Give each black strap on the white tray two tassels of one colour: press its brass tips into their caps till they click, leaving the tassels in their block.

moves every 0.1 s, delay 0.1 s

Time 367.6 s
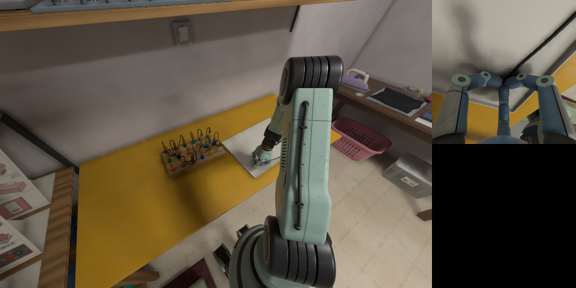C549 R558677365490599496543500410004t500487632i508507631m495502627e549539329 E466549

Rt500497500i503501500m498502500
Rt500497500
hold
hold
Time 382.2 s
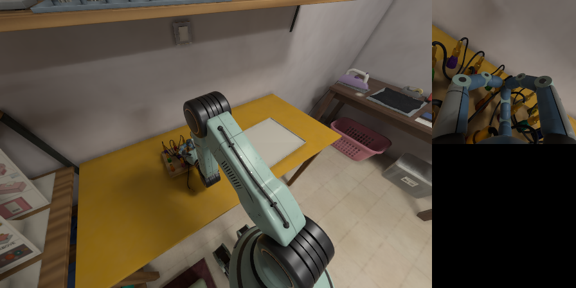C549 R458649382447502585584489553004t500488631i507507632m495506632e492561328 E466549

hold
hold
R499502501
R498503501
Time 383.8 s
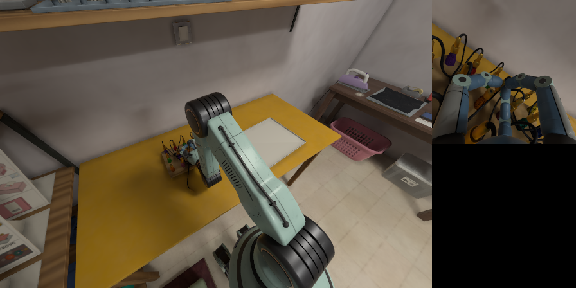C549 R459650382447502585584489553004t500488631i507507632m495506632e492562329 E466549

R498498500
hold
hold
R500501498
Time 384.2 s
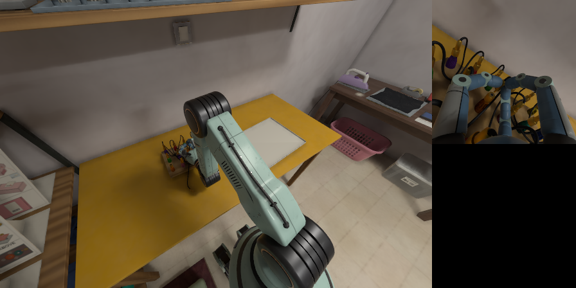C549 R457649382447502585584489553004t500488631i507507632m495506632e492561328 E466549

R500501497500499500500
R500502498
R500503500
R500504501
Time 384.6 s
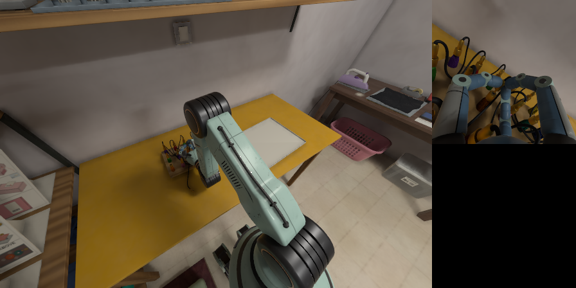C549 R457650382446502584584489554004t500488631i507507632m495506632e492562329 E466549

R500505502
R500505501500500501500
R500504500499500502500
R500503499
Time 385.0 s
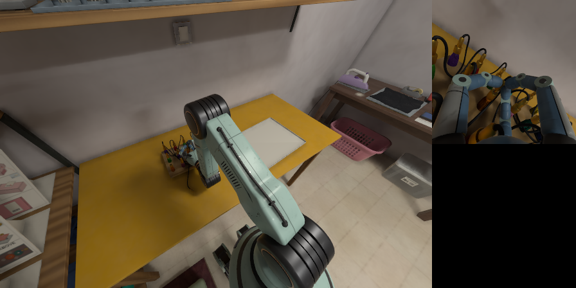C549 R457652382446502584584490554004t500488631i507507632m495506632e491563329 E466549

hold
R500502500
hold
Rt500514491i484488485m515488485
R500504499499500500500i483487484m515488484
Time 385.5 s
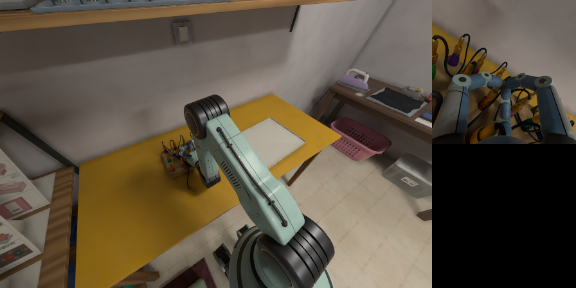C549 R457652382446502584584491554004t500488631i507507632m495506632e491564330 E466549

R500506499499500501500t500515490m516487483
R500507499498500501500i482487483
R500507500
hold
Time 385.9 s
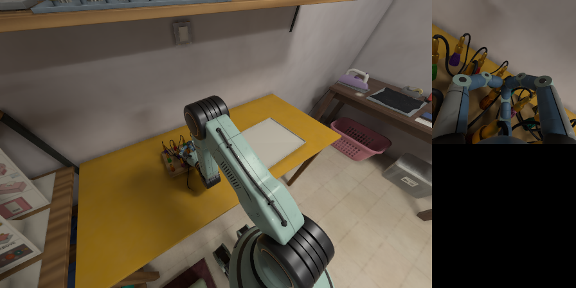C549 R457653382446503584584493554004t500488632i507507632m496506632e491565330 E466549

R500504500
hold
hold
R500501499m515488483
R500499499t500510493i488491488m509491488
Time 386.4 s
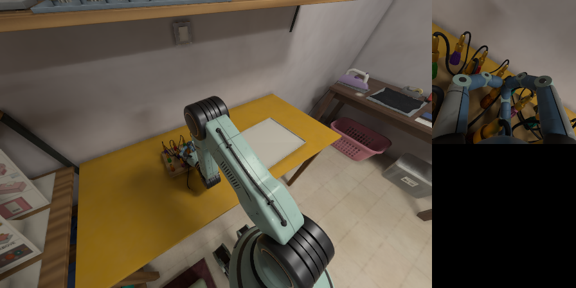C549 R457654382446503584584493554004t500488632i507507632m496506632e491565330 E466549

Rt500499498i500498496m497499496
R500499500t500492501i510503500m488504500
Rt500491502i512504501m486505501
Rt500491502i512505503m486504502
